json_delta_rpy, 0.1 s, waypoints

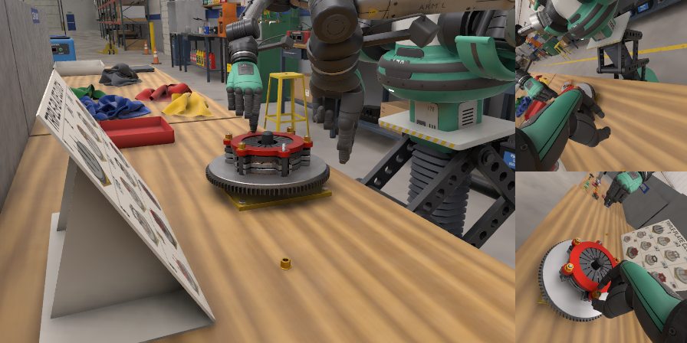R 448 -83 121, 0 0 -100, 31 95 0, 9, tips 15 30 125, 16 64 126, 6 43 74, -10 40 66, -22 39 59. L 446 288 159, 0 0 -100, 63 78 0, 9, tips 15 -29 125, 15 -64 125, 6 -43 75, -10 -40 66, -21 -39 60. Base. Camera 797 820 342, -35 -88 -32, -93 37 -1

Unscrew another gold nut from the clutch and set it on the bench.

{"right": {"position": {"x": -0.5, "y": 1.4, "z": 0.8}, "rotation": {"roll": 0.0, "pitch": 0.2, "yaw": -27.6}, "thumb": {"thumb_x": 0.6, "thumb_y": 0.3, "thumb_z": 0.0}, "index": {"index_x": -0.9, "index_y": -0.6, "index_z": 0.1}, "middle": {"middle_x": -0.1, "middle_y": 0.1, "middle_z": 0.2}, "ring": {"ring_x": 0.0, "ring_y": 0.5, "ring_z": 0.0}, "little": {"little_x": 0.9, "little_y": 0.0, "little_z": 0.6}}, "left": {"position": {"x": 0.2, "y": 0.4, "z": 0.4}, "rotation": {"roll": 0.0, "pitch": -0.1, "yaw": 0.0}, "grip": 0.09, "thumb": {"thumb_x": 0.1, "thumb_y": 0.1, "thumb_z": -0.4}, "index": {"index_x": -0.8, "index_y": 0.2, "index_z": 0.2}, "middle": {"middle_x": 0.1, "middle_y": -0.2, "middle_z": -1.2}, "ring": {"ring_x": 0.4, "ring_y": -0.5, "ring_z": -0.5}, "little": {"little_x": -0.4, "little_y": -0.4, "little_z": -0.1}}, "base": {"forward": 0.6, "left": 0.5, "turn_left": 0.0}}
